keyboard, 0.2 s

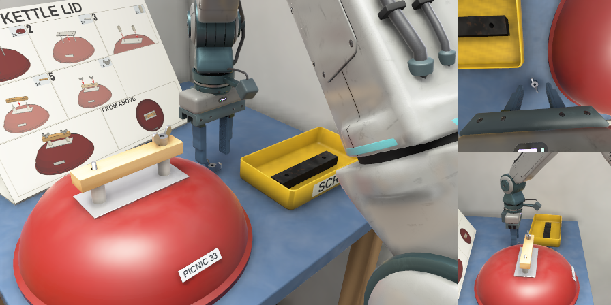R -20 368 653, 0 100 -1, -73 -1 -68, 46. Base. Camera 408, 1 49 87, 100 -2 0

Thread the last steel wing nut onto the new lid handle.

> f14
